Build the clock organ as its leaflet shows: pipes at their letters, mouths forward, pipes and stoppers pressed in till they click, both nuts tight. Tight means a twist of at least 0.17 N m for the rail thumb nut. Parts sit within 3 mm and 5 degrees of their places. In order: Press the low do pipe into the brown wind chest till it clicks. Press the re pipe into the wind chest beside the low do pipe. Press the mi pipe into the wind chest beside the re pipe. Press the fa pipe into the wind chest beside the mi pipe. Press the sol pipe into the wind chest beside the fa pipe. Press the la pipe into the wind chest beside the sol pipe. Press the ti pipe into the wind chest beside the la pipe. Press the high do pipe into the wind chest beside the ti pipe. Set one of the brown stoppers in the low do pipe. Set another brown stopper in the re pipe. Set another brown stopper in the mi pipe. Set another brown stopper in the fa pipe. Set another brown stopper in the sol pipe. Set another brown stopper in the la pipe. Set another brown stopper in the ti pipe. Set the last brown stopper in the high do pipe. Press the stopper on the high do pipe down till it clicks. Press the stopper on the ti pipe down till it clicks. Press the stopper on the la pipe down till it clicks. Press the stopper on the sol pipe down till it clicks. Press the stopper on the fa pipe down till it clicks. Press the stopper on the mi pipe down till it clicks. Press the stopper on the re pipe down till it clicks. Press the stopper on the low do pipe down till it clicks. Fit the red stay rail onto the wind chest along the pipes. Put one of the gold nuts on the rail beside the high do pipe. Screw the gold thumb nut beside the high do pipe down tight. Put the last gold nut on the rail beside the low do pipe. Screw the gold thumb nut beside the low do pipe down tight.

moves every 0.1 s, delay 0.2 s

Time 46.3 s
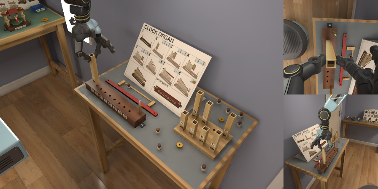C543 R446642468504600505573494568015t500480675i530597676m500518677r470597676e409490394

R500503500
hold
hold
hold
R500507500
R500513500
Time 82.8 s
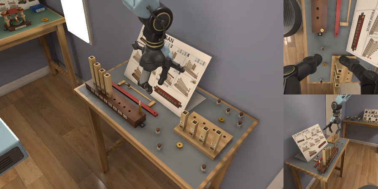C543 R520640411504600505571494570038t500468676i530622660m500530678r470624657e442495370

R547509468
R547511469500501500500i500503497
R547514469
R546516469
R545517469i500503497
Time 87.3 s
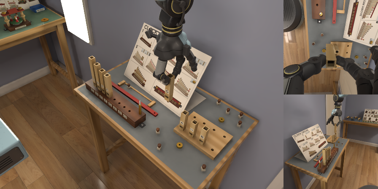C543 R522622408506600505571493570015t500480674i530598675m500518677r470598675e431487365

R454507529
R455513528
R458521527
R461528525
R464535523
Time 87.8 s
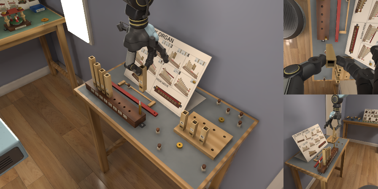C543 R499626423506600505572492569015t500480674i530598675m500518677r470598675e421484369

R467538521
R469539519
R472538518
R476532515
R482524511
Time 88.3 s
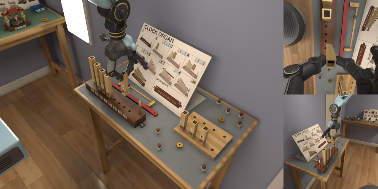C543 R481644434506600505572492569015t500480674i530598675m500518677r470598675e423489381

R489513505
R496504502
hold
hold
R495501505500499500500
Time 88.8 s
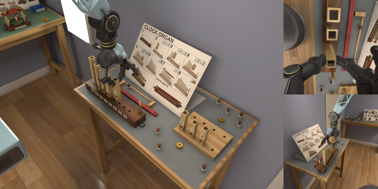C543 R475653439506600505572492569015t500480674i530598675m500518677r470598675e424491385

R490502510
R489503511
R492503509
R495502505
R497502502
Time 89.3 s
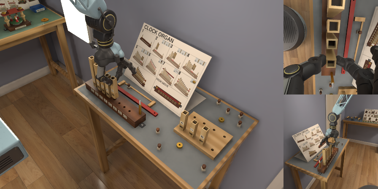C543 R471654442506600505571492570015t500480674i530598675m500518677r470598675e423492388

R499503500
R500504500
R500505500
R500506500
R500507500
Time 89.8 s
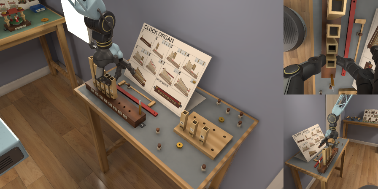C543 R470656443506600506571492570015t500480674i530598675m500518677r470598675e423492389

R500509500
R500510500
R500510500
R500512499
R500515499
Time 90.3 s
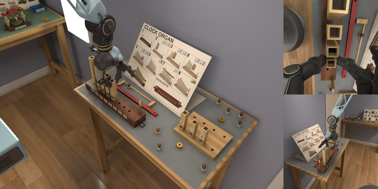C543 R470659443506600506571492570014t500481674i530598675m500518676r470598675e425494391

hold
R500513501
R500508501
R500503501
R500500501
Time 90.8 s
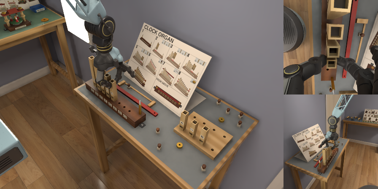C543 R470659443506600506571492570014t500481674i530598675m500519676r470598675e425494391

R500497501
hold
hold
Rt500525489m500462480r500499500
R500499501t500509497m500486495
Rt500499500m500499500r500501500
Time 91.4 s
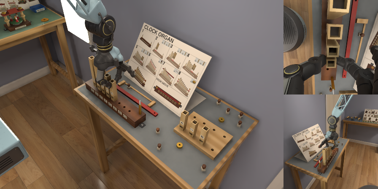C543 R470659443506600505571492570016t500480675i530598675m500518677r470597676e425494391

R500497501m500501500r500501500
R500487500t500500499
R502475499t500500499m500500499
R512467493t500498499m500502499
R525467487500501500500t500493500i500509495m500507500r500509495
R537473481500502501500t500491501i500516491m500509501r500515491
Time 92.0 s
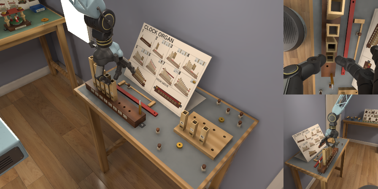C543 R472650442506600506571492570019t500477674i530598675m500520676r470598675e421490386

R544481477499502501500i500520487m500508501r500519487
R549488475499502501500t500495501i500516488m500505501r500517488
R550495474500503500500i500510492r500512490
R550500473500503500500i500509492r500507494
R550503473499503500500i500508493r500504497
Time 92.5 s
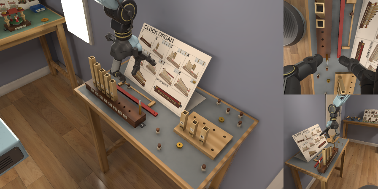C543 R494641431505600505574493567038t500469675i530617664m500530678r470620661e428489377

R550505474499503500500
R550506474500503500500r500501499
R550506473500503500500
R550507474500503499500
R549510475500502499500
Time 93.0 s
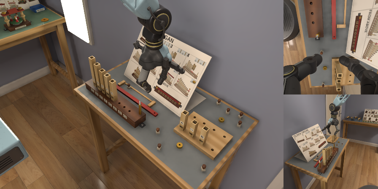C543 R520643417504600504577494564038t500468675i530623658m500530678r470624657e443496374

R547513475500502499500
R542520477
R534528482
R521530489
R510526495
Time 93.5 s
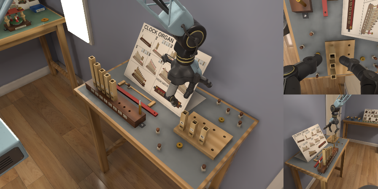C543 R543652405504600504579494561039t500468675i530624658m500530678r470624657e459507371

R502515499
hold
hold
hold
hold
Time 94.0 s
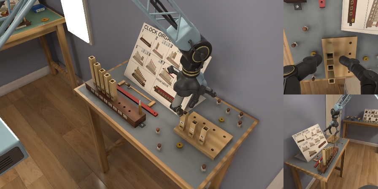C543 R546659403505600504579493561039t500468675i530624658m500530678r470624657e463511372

R500510500500498501500t500501500i500501499m500499500
R500519499500496501500t500504500m500496500
R500523499t500508500m500492500
R500518499t500510500m500490500
R499510500t500511500m500489500
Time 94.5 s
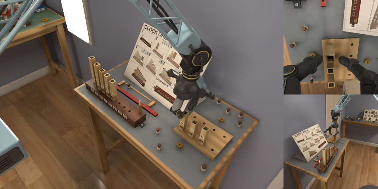C543 R546665403504600504577494564032t500471675i530623659m500526678r470624657e467515372

Rt500503499m500495498r500500501
Rt500514495i500499501m500478491r500495504
Rt500525488i500496503m500460478r500493506
Rt500533483i500492506m500452470r500490508
R500498500i500492507r500494505
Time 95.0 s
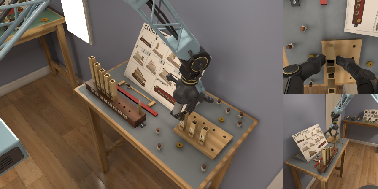C543 R546668403504600504577494564016t500479675i530621660m500518677r470618663e468516372

R500489500t500533483i500492506r500496503
R500477501i500492505r500498501
R497463502i500492505r500498502
R491455504500499500500i500492505m500453470r500498501
R479454509i500492505r500496502
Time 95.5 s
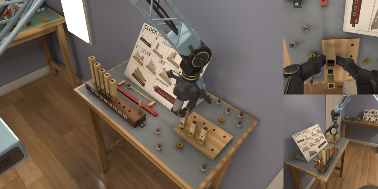C543 R545659403504600504577494564015t500480674i530608669m500518676r470610669e464512371

R468459515500499500500i500492504r500498501
R459466519
R454472521500499500500
R453475521i500496502
R452476522500499500500
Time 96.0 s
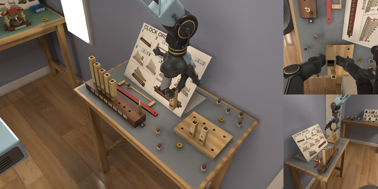C543 R529639411505600505575493565015t500480674i530598675m500518676r470602674e445497370

R452477522
R451481523500499501500
R451492523500499501500
R451506522500499500500
R455522520500499500500
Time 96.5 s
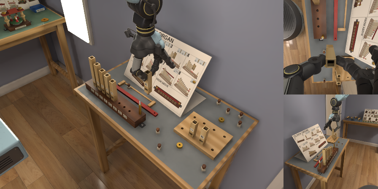C543 R503630422506600505574492566015t500480674i530595677m500518676r470603674e426487370

R461535517
R469544514500499501500
R475546511
R479539508
R484530506
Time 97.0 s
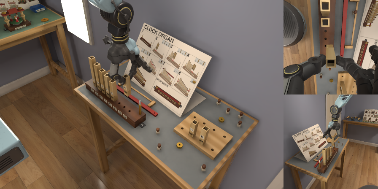C543 R485647431506600505573492567015t500480674i530595677m500518676r470603674e426489379

R492516504
R497506501
hold
hold
hold
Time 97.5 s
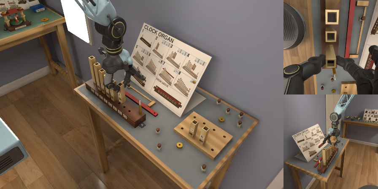C543 R480656433506600505573492568015t500480674i530595677m500518676r470603674e428492384

hold
R496502504499502502500
R493504508499503503500
R492505509
R493504506
R496503503
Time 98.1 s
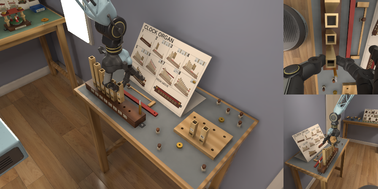C543 R478657435503600504575495566015t500480674i530595677m500518676r470603674e429494386

R498503502
R499504501
R499504500
R500505500
R501506500
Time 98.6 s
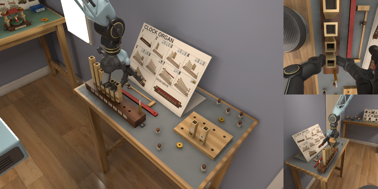C543 R477659436503600504575495566015t500480674i530595677m500518676r470603674e429494388

R500508500
R500509499
R500510499
R500510500
R500513500
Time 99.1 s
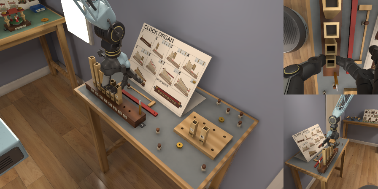C543 R477662436503600504575495566015t500480674i530595677m500518676r470603674e431496389

R500515500
R500515499
R501513500
R501509500
R501504500
